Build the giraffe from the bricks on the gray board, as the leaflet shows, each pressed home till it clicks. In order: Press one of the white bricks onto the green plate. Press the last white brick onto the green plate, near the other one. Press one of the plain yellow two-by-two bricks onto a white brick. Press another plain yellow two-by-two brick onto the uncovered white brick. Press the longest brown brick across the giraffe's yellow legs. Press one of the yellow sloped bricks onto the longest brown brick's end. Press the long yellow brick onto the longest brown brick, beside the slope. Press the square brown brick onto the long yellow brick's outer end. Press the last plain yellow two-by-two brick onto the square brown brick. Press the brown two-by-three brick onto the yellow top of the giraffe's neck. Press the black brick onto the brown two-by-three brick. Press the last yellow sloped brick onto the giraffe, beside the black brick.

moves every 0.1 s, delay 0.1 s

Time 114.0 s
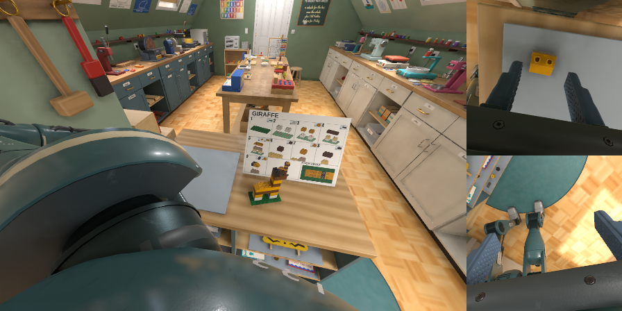C540 R611563236500600500564500423110e597489165 L403626357483598505527500596050e393531296 E550541

L499513498e500506502
L498516499500499500500e500509503
L498516500
L498515501
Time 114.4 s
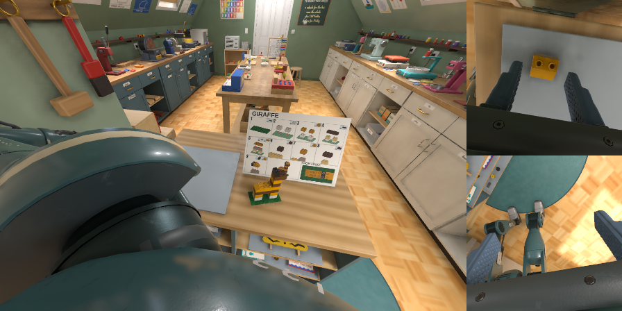C540 R611563236500600500564500423110e597489165 L403633357483598504526500597050e393535297 E550541

L498512501
L499506500
hold
L500500500
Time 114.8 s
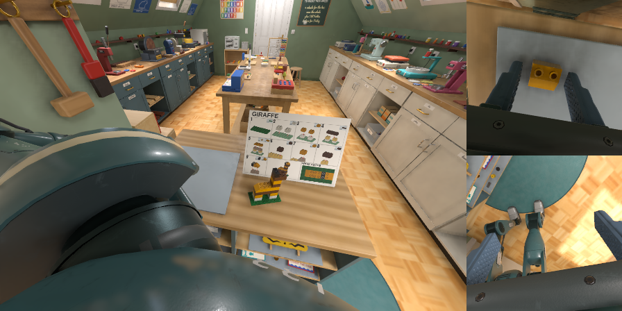C540 R611564236500600500564500423110e597489165 L402637357483598504526500597050e394536299 E550541

L500500500500500500460
L500500500500500500460
L500500500500500500460
L500500500500500500462
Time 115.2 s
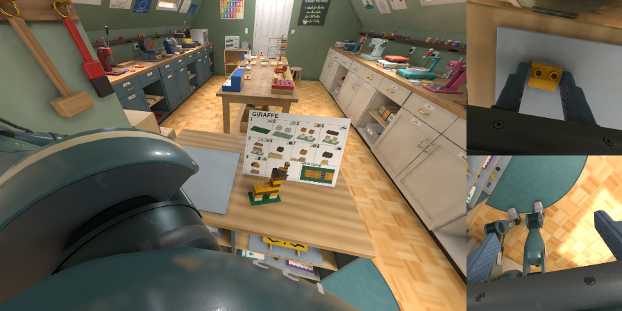C540 R611564236500600500564500423110e597489165 L402637357483598504526500597031e394536299 E550541

hold
hold
L500498500
L500491500
L501482500
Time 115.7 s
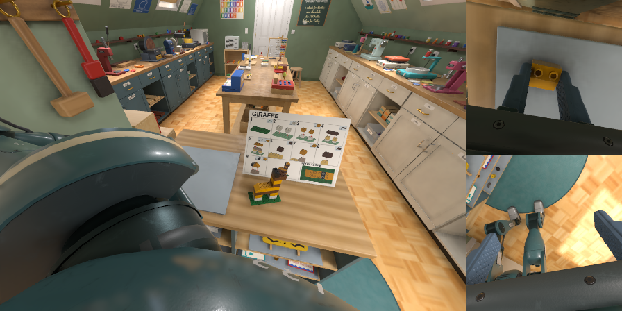C540 R611564236500600500564500423110e597489165 L402636357483598504526500597030e393535298 E550541

L508471499
L517464498500499500500e498490489
L530466497500497500500e499493493
L541473497500496500500e502496505
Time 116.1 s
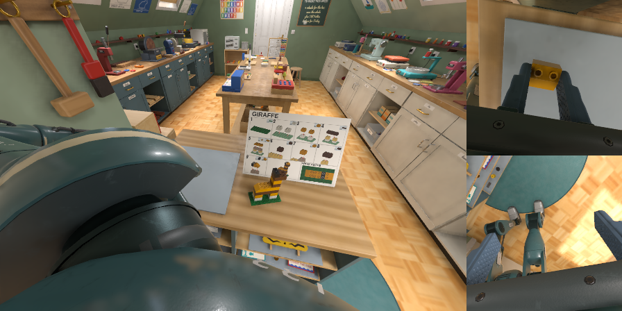C540 R611564236500600500564500423110e597489165 L406625357483598505526500597030e393531295 E550541

L547480497500496500500e504499513
L550484497500495500500e506502520
L551485497499495500500e507506524
L551485497499496499500
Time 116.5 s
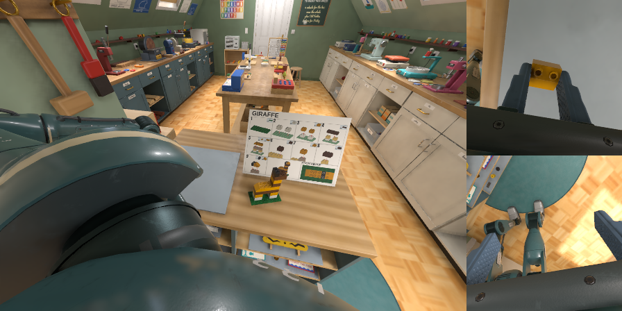C540 R611563236500600500564500423110e597489165 L429613355482598504518500598030e395531302 E550541

L551485497500496499500
L550485496500496500500
L550486496499495500500
L550486497499495499500
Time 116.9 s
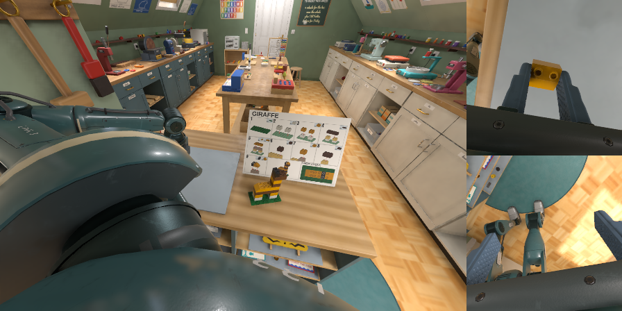C540 R611563236500600500564500423110e597489165 L451607354482598502512500599030e401533317 E550541

L550486497500496499500
L551486496500496500500
L552487496500495500500
L551488497500495500500
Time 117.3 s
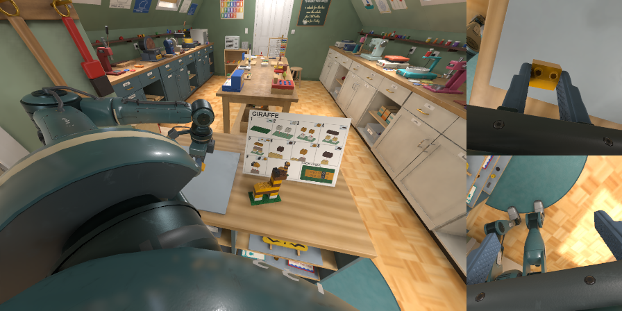C540 R611563236500600500564500423110e597489165 L474600353482598500505500600030e414537333 E550541

L551489497500496500500
L551489497500496500500
L552490496500495499500e547502527
L552491496500495499500e549498523
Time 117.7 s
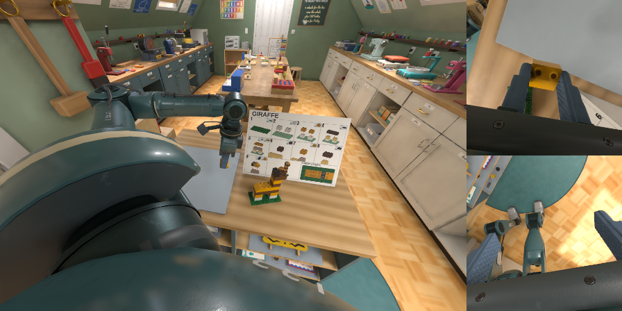C540 R611563236500600500564500423110e597489165 L497595352482598499498500600030e435539347 E550541

L551493497500496500500e550499518
L552494497500496500500
L552497496500496500500
L552499496500496499500
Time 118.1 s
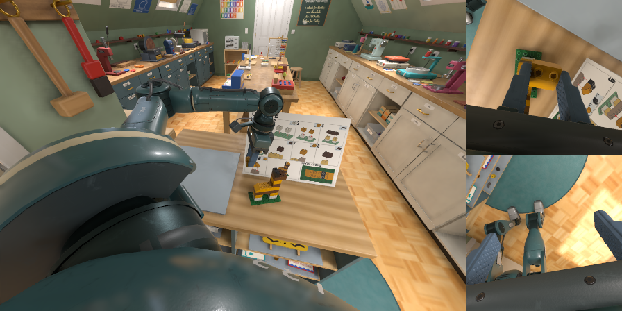C540 R611563236500600500564500423110e597489165 L520593350482598498491501600030e458539354 E550541

L546501496500496499500
L539504497500496500500
L532509498500497500500
L526513499500498499500
